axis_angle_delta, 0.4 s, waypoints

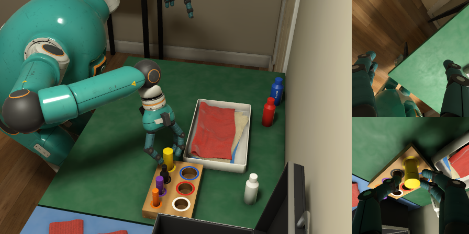R 486 -372 81, 25 -18 -95, 62 78 2, 37, tips 0 -27 146, 12 29 146, -12 25 147. L 381 306 203, 8 0 -100, 71 -71 6, 126, tips 0 75 145, 12 -74 146, -12 -74 146. Base. Camera 677 -1164 847, -16 77 -62, 98 21 0

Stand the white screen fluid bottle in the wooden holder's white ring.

right position: 0.0 0.0 0.6; gripper: 4.0; thumb: 0.0 -0.2 0.0; index: 0.0 -0.1 0.0; middle: 0.0 0.3 0.0
left thumb: 0.0 0.1 0.1; index: 0.0 0.0 0.0; middle: 0.0 0.0 0.0
